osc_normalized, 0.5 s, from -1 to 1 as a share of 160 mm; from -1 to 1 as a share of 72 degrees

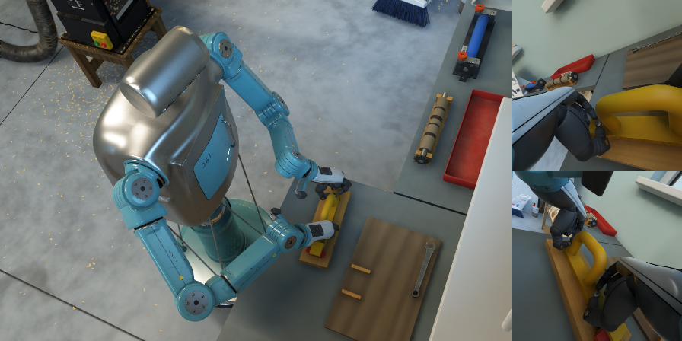R 471 -67 32, -7 16 -98, 82 57 4, 8, tips 18 30 106, 18 63 108, 7 43 71. L 470 76 32, 13 -12 -98, -79 -61 -3, 9, tips 17 -30 106, 18 -64 108, 7 -43 71. Base. Camera 740 -649 1473, -32 43 -84, 92 36 -16

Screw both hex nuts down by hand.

[0.006, -0.005, -0.001, 0.000, 0.000, 0.021, 0.97, 0.000, 0.036, 0.001, -0.001, -0.031, 0.002, -0.006, 0.001, 0.005, 0.006, -0.002, 0.000, 0.000, 0.000, -0.013, 0.98, 0.001, -0.030, 0.000, 0.008, 0.037, 0.001, 0.000, 0.000, 0.008, 0.000, 0.000, 0.000]
